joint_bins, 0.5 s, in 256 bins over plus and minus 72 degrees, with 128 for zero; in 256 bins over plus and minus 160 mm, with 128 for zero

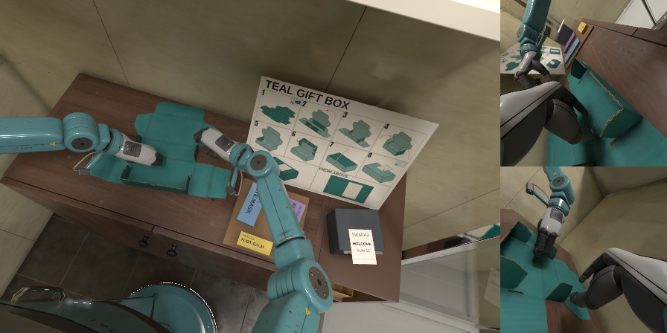R joints 50 21 -54 64 110 -35 -73, 582 -15 69, 23 50 -84, 34 77 55, 13, tips 16 26 125, 15 66 126, 6 43 74. L joints 70 40 -93 90 -103 31 142, 509 120 17, 27 5 -96, -15 99 0, 14, tips 15 -26 124, 15 -66 125, 7 -43 74. Torso joints 324. Base. Camera 211 -199 797, 43 5 -90, 28 -96 8

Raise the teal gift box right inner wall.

119 142 137 127 144 106 104 36 128 128 128 128 128 128 128 128 128 128 128 128 128 128 128 128 47 129 127 128 128 128 128 128 128 128 128 128 128 128
